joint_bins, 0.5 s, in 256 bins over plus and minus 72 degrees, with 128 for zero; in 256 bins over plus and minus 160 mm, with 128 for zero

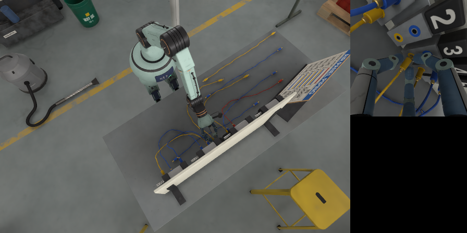R joints 0 43 113 6 -38 57, 651 -11 931, 83 -6 -55, 22 -88 42, 20, tips 0 -19 147, 16 9 147, -15 10 147. Torso joints 313. Base. Camera 844 -285 2083, -35 13 -93, 54 84 -8

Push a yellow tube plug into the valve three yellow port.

129 132 131 123 113 131 41 128 128 128 128 128 128 128 128 128 128 128 128 128
